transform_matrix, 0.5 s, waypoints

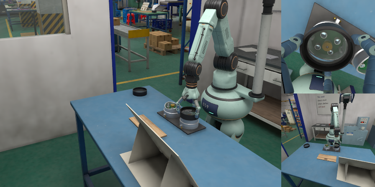R 354 116 98, -1 0 -100, -1 -100 0, 101, tips 0 -60 146, 50 28 146, -51 29 146. Base. Camera 1201 1089 749, -44 -81 -39, -88 48 0
matrix: 1.000 -0.013 -0.007 0.354 -0.013 -1.000 0.003 0.116 -0.007 -0.003 -1.000 0.098; gripper: 0.101; thumb: 0.000 -0.060 0.146; index: 0.050 0.028 0.146; middle: -0.051 0.029 0.146
base: 0.000 0.000 0.000

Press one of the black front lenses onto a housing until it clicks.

matrix: 1.000 -0.013 -0.005 0.354 -0.013 -1.000 0.005 0.117 -0.005 -0.005 -1.000 0.090; gripper: 0.087; thumb: 0.000 -0.025 0.142; index: 0.004 0.003 0.132; middle: -0.005 0.003 0.132
